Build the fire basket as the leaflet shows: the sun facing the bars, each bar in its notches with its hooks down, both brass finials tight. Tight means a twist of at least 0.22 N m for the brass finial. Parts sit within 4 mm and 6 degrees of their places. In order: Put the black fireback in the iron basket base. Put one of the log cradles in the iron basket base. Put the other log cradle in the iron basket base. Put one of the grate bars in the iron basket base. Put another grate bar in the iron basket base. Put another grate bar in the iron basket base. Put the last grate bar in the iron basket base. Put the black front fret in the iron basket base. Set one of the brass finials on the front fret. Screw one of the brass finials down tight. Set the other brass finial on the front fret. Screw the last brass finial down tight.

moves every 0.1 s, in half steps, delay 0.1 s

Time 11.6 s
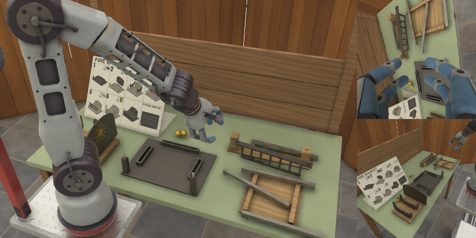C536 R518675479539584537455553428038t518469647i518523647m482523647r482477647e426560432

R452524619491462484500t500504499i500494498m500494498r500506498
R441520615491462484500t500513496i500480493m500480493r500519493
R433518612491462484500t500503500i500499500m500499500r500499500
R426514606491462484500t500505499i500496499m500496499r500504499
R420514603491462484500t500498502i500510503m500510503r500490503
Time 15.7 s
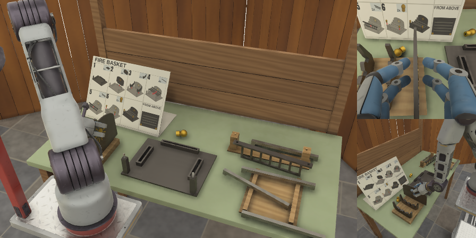C536 R411725548531567568592497461019t518483647i518518646m482518646r482482646e395589498

Rt500505500i500496500m500496500r500504500
Rt500505500i500496500m500496500r500504500
Rt500505500i500496500m500496500r500504500
Rt500505500i500495500m500495500r500504500
Rt500506500i500495500m500495500r500504500
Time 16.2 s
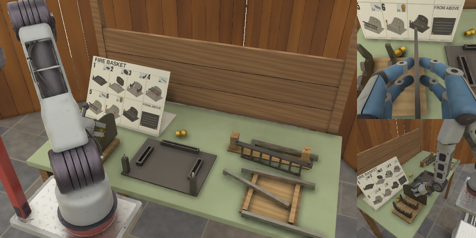C536 R411725548531567568592497461006t518491647i518512646m482512646r482487646e395589498

Rt500503500i500501500m500495500r500505500
Rt500500499i500501500m500500499r500505500
Rm500500499r500505500
Rt500508497i500491497m500490496r500507497
Rt500520490i500474486m500472486r500524486
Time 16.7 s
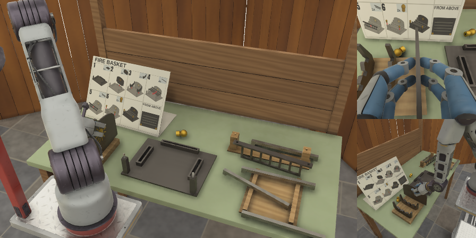C536 R411725548531567568592497461005t518492647i518513647m482512647r482492647e395589498

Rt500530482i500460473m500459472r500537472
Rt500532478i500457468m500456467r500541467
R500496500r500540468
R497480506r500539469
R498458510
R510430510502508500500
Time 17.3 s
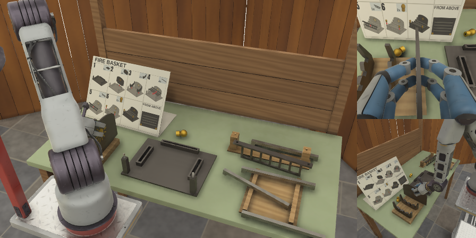C536 R411725548531567567592497461000t518495646i518510646m482510646r482494645e395588497

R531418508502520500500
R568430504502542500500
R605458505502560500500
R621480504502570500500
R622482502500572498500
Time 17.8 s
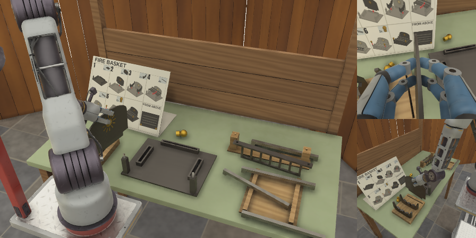C536 R425710550547567557578498438000t518495646i518510646m482509646r482494645e405578487

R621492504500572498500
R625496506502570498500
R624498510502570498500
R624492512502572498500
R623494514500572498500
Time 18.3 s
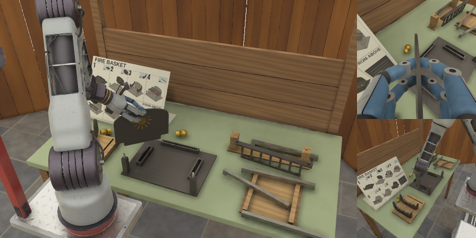C536 R459710551572567518525499403000t518495646i518510646m482509646r482494645e418583498

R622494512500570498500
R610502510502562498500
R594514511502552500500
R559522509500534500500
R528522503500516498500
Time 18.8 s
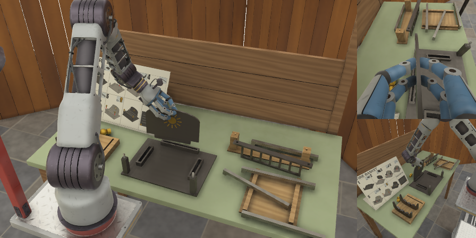C536 R486711552571567478470500405000t518495646i518510646m482509646r482494645e436595510

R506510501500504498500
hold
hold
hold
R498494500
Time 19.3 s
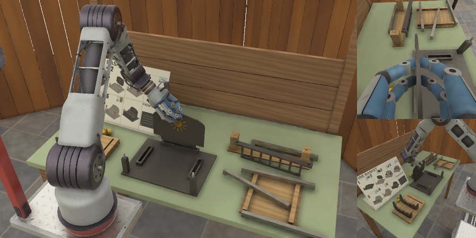C536 R493716553568567470459500409000t518495646i518510646m482509646r482494645e439600514

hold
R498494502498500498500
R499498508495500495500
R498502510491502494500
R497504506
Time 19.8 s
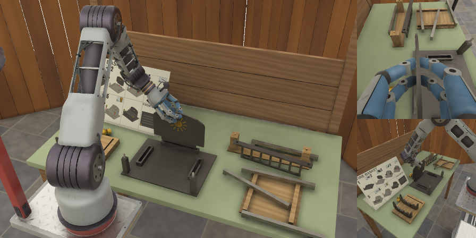C536 R493716553569566469459499409000t518495646i518510646m482509646r482494645e439601515

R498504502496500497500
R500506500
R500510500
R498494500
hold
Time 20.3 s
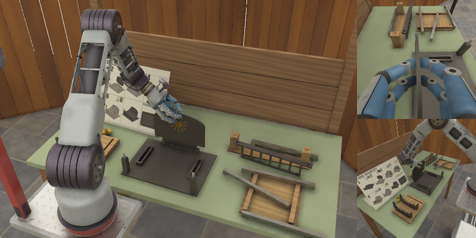C536 R493718554570563466459497409000t518495646i518510646m482509646r482494645e439604517

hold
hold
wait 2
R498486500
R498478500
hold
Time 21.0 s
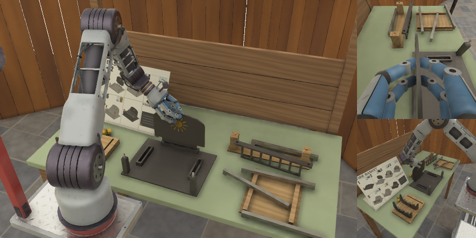C536 R492717554570563466459496409000t518495646i518510646m482509646r482494645e439604517

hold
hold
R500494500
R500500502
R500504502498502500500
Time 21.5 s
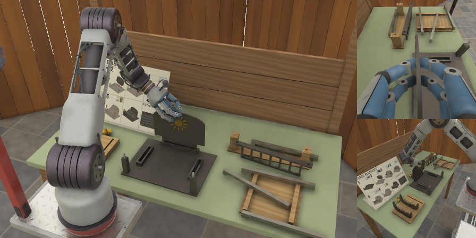C536 R493716554570563466459496409000t518495646i518510646m482509646r482494645e439603516

R500506502
R500504500
R498504500
R498504500
R498506502
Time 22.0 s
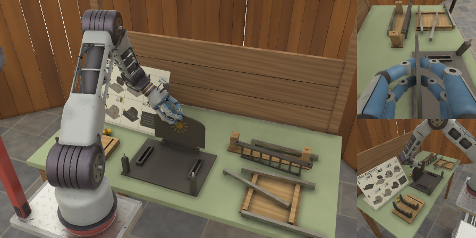C536 R493719554569563465458496409000t518495646i518510646m482509646r482494645e439605518

R498504502
R498506502
R498504500
R498504500
R498504500
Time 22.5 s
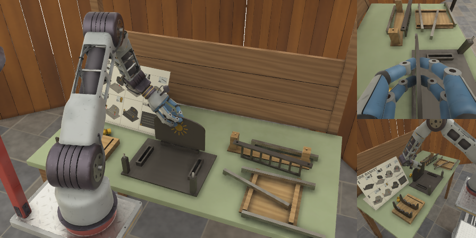C536 R493722554569563465458496409000t518495646i518510646m482509646r482494645e440607519

R498502502
hold
hold
R498494500
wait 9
R500500500t500524485i500466479m500465478r500532479
Rt500509496i500487495m500487495r500512495
Rt500499500i500500501m500500501r500500501
R500500498500502500500i500501500m500501500r500499500
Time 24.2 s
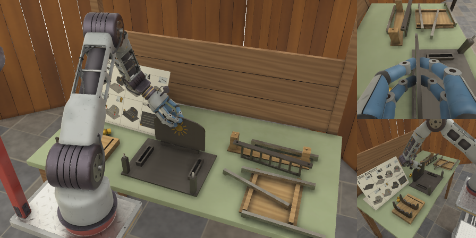C536 R493722554570563465458496409000t518495646i518510646m482510647r482494646e439608520

Rt500500499
R502498498t500500499i500500499m500500499r500500499
R500482498t500498499i500502499m500502499r500498499
R500462500t500491500i500506499m500506499r500493500
R500442500t500487500i500511499m500510499r500487500
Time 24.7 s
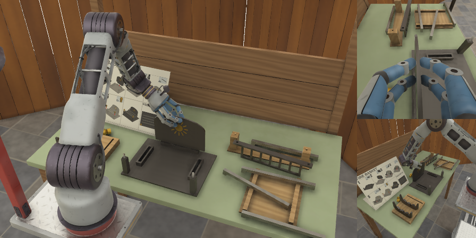C536 R493722554569563464457496410005t518492646i518513647m482512647r482492646e440607519

R494436501500496500500i500509500m500508500r500489500
R457446504499482504500i500505501m500504501r500493501
R417466509497468508500i500500501
R388492512496458509500
R377514514498452512500i500498500
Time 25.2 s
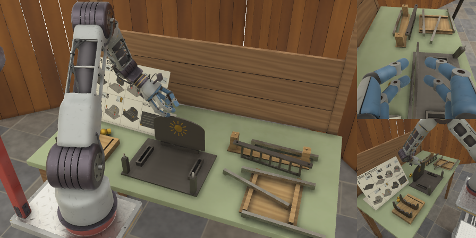C536 R484707555571564473469494405027t518479646i518522647m482521647r482479647e433595511

R374522514498450512500
R374524514498450512500
R373524516498450514500
R374524514496450513500
R376524514496450513500
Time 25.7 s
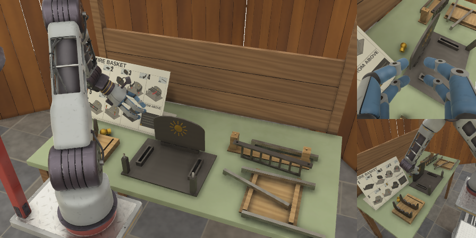C536 R454712560571571501510491401026t518479646i518521647m482521647r482479647e414590505

R375524516498450514500
R375524516498450514500
R375524516498450514500
R377524514498450514500
R377524516498450514500
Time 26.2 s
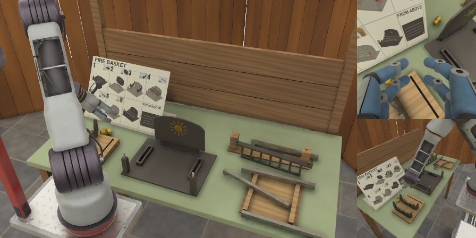C536 R420719564556578528554492416026t518479646i518521647m482521647r482479647e400589500

R377524516498450512500
R381526517498452512500
R398532516498458512500
R418538514498466510500
R448538509499478508500
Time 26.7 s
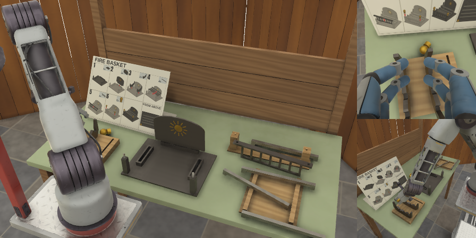C536 R385727569528584546587497451026t518479646i518521647m482521647r482479647e389592499

R475534506499488504500
R493520503
hold
hold
hold
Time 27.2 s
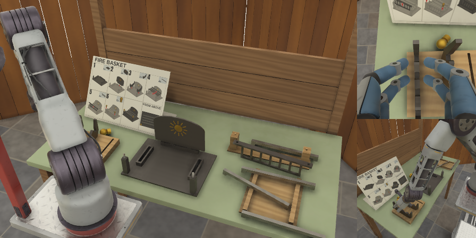C536 R377733570521585548592500461026t518479646i518521647m482521647r482479647e386596502

hold
R500514500
R500530500
R500546502
R502550500
R502544502
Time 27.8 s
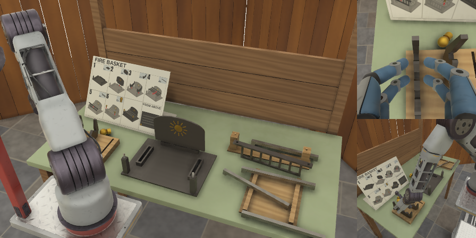C536 R378739570521585548592500461026t518479646i518521647m482521647r482479647e384600505

R500530500
R500516500
hold
hold
hold
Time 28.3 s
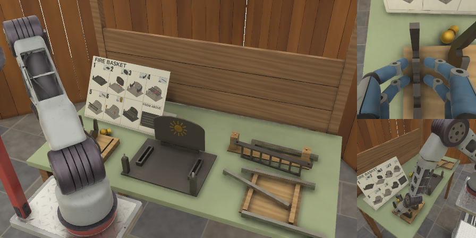C536 R378746571521585548592500461026t518479646i518521647m482521647r482479647e383605508

Rt500502501i500497500m500495500r500504500
Rt500504501i500495500m500494500r500506500
Ri500495500m500494500
Rt500506500i500495500m500494500r500506500
Rt500506500i500495500m500494500r500506500
Rt500506500i500495500m500494500r500506500
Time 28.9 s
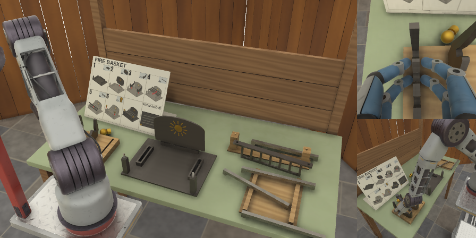C536 R378746571521585548592500461015t518485647i518515647m482514647r482486647e383605508

Rt500506500i500495500m500498500r500501500
Rt500501499i500495500m500499499
Rt500513494i500483492m500480490r500519491
Rt500524486i500467480m500464478r500536479
Rt500533478i500458467m500455466r500546466
Rt500532479i500459469m500456467r500544467
R500488500
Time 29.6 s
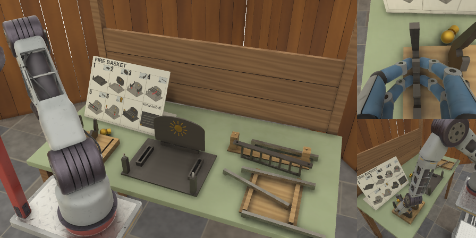C536 R378746571521585548592500461006t518489646i518510646m482511647r482489647e383605508

R500468500t500531481r500543468
R502440498
R505410497
R524390492
R552388483
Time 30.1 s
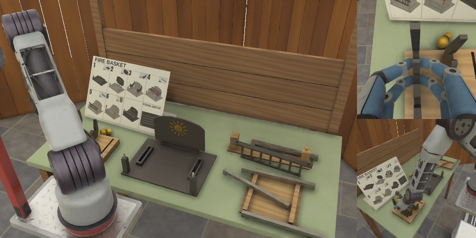C536 R378735570521585549592500461005t518490646i518510646m482510646r482489646e386597503

R582406474
R605432468
R618456465
R625472462500502500500
R625486462
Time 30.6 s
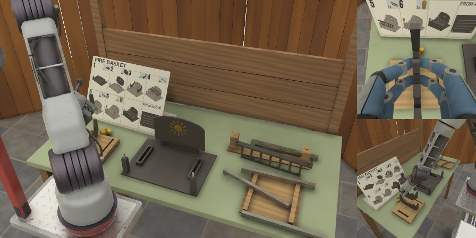C536 R401714564520585549592500461005t518490646i518510646m482510646r482489646e404579489

R627494462498502500500
R625500462
R621506461
R612516463
R604528466
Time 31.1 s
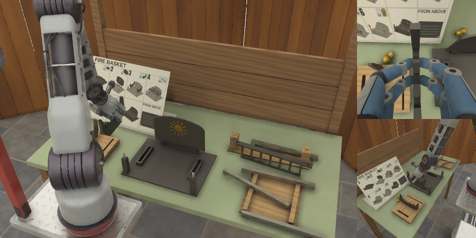C536 R433713554521585549592501460005t518490646i518510646m482510646r482489646e422574484

R591542470500502498500
R578554475
R558564482
R539570487
R522564492
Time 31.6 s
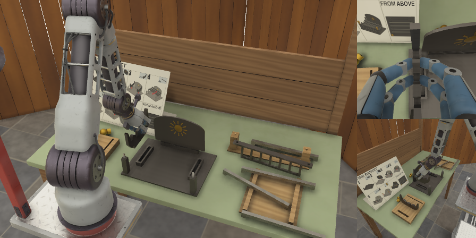C536 R455724548522584549591500459005t518490646i518510646m482510646r482489646e438581494

R509548496
R503528496
R500510498
hold
R498494500498500502500
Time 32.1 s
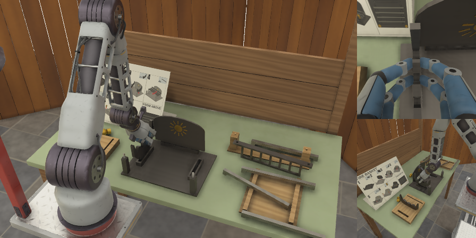C536 R459738546522584549591500459005t518490646i518510646m482510646r482489646e443591505

hold
hold
R500498500498500502500
R502504500495500503500t501530481i500458468
R502506500493500503500
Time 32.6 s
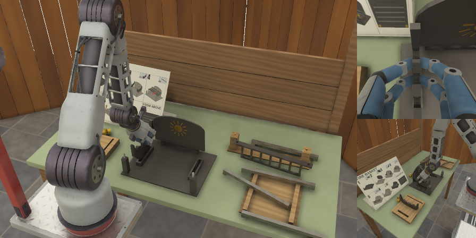C536 R459738546522585549591500459005t518490646i518510646m482510646r482489646e443591505

R500506500493500505500
R500506500
R500508500496498501500
R500508500
R500508500498500502500
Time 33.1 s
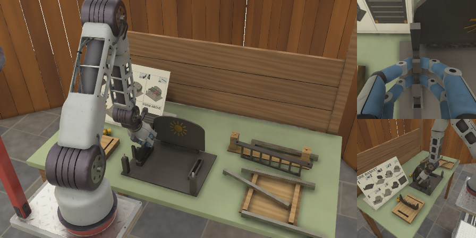C536 R459741547519587545591501459005t519490646i518510646m482510646r482489646e444593506

R500508498
R498506498
R498506498
R500508500
R500508500
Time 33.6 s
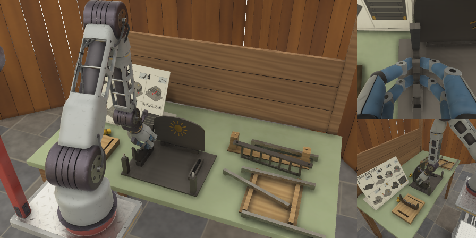C536 R459744547519587545591501459005t519490646i518510646m482510646r482489646e445595509

R498508498
R498506498
hold
R500502500
hold
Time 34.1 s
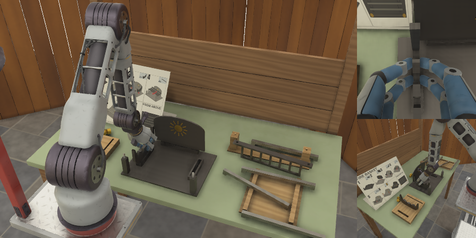C536 R459746547519587545591501460005t519490646i518510646m482510646r482489646e445597510

hold
R500496500
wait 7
R500504500500500500500t500522488i500468480m500467480r500534479
R500506500t500507498i500489496m500489496r500511496
R500506500t500499500i500500501m500500501r500500501
Rm500501500r500499500
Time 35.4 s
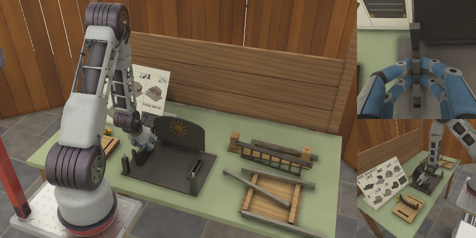C536 R459746547519587546591501460006t518489646i518511646m482511647r482489647e445597511

Rt500500499i500500499
R500502500t500500499i500500499m500500499r500500499
R500484498t500497499i500503499m500502499r500498499
R500462498t500493500i500507500m500508499r500492499
R496436499t500491500i500508500m500509499r500491499
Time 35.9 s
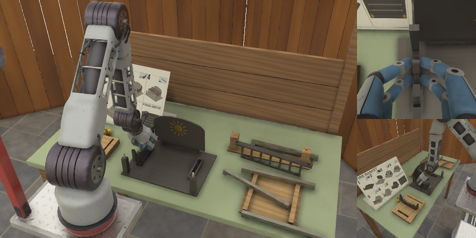C536 R459744547519587545591501460012t519485646i518514646m482514647r482486647e445597510

R487424504t500495501i500506500m500506500r500494500
R451428513i500503500
R411444522502500500500
R383468528502498498500t500501500r500501500
R377486530
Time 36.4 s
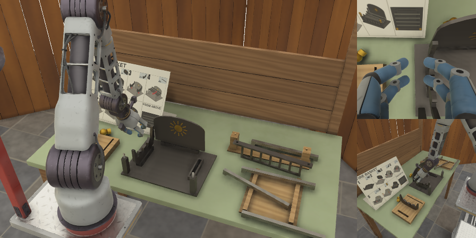C536 R446727550519587546591501460026t519479647i518520646m482521646r482479646e434582497

R374498534502500498500
R372500532
R372502532
R377502530502498500500
R391512527
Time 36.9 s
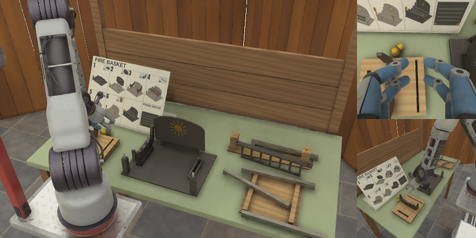C536 R413727558520586547592500460025t519480646i518520646m482521646r482480646e410584497

R411520522
R443528514502500500500
R472528507
R491518503
hold
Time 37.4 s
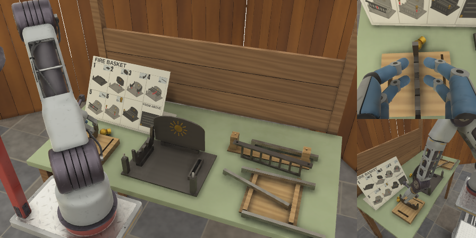C536 R396733563520585548592501460025t519480646i518520646m482521646r482480646e396591501

R500500500
hold
R500502500
R500514500
R500530500
R502546500
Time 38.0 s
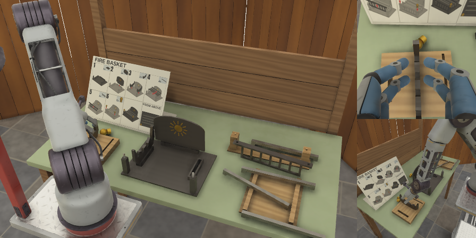C536 R396734563520585548592501460025t519480646i518520646m482521646r482480646e396592502

R502552500
R502544500
R500530500500498500500
R500516500
hold
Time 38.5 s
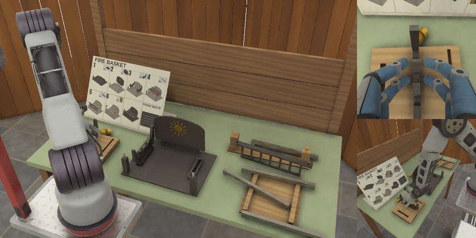C536 R396745563520585548592501461025t519480646i518520646m482521646r482480646e393600509

hold
hold
Rt500503500i500497500m500497500r500503500
Rt500505500i500496500m500496500r500504500
Rm500496500r500504500
Rt500505500i500496500m500496500r500504500
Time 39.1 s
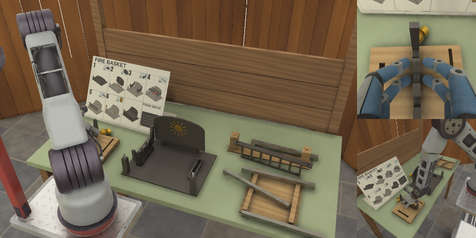C536 R396746563520585548592501461019t519483646i518518646m482518646r482482646e393601510

Rt500504500i500496500m500496500r500504500
Rt500504500i500496500m500496500r500504500
Rt500505500i500496500m500496500r500505500
Rt500499500i500496500m500495500r500505500
Rt500499500i500501500m500500501r500505500
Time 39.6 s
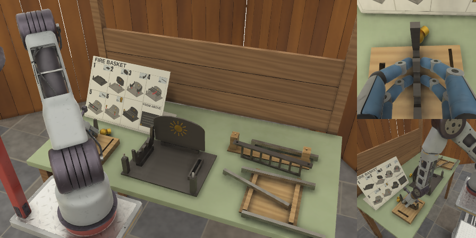C536 R396746563520585548592501461010t519488647i518514647m482514647r482487647e393601510

Rt500507497i500491496m500490496r500509496
Rt500521490i500474486m500474485r500526485
Rt500531482i500460474m500460472r500540472
R500490500t500531480i500458470m500458469r500542469
R500472500t500530481r500541470
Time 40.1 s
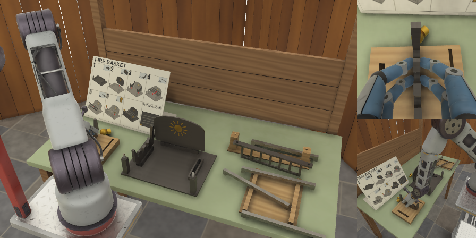C536 R396746563520585548592501461005t519490646i518511645m482511646r482490646e393601510

R500442500
R498416500
R507392495
R520382489
R548394480
